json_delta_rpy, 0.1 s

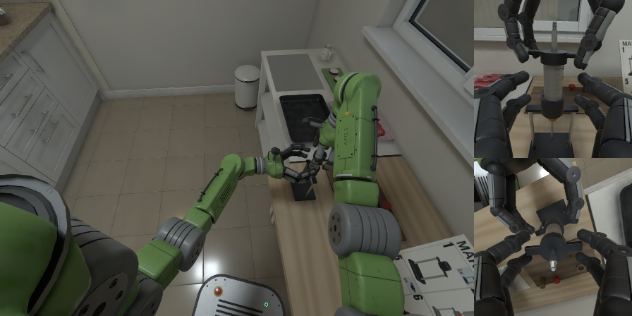R 558 -157 247, -1 1 -100, 100 -8 -1, 64, tips 19 -40 146, 18 41 146, -18 41 146, -18 -40 146. L 552 -130 200, 29 -96 0, -96 -29 0, 66, tips 18 41 146, 18 -41 147, -18 -41 147, -18 41 147. Base. Camera 104 16 818, 55 13 -82, 22 -97 0

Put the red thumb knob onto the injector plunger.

{"right": {"position": {"x": -0.1, "y": 0.3, "z": 4.5}}, "left": {"position": {"x": -0.2, "y": 0.8, "z": 0.2}, "grip": 0.45, "thumb": {"thumb_x": 0.0, "thumb_y": -1.7, "thumb_z": 0.0}, "index": {"index_x": 0.0, "index_y": 1.5, "index_z": 0.0}, "middle": {"middle_x": 0.0, "middle_y": 1.5, "middle_z": 0.0}, "ring": {"ring_x": 0.0, "ring_y": -1.5, "ring_z": 0.0}}}
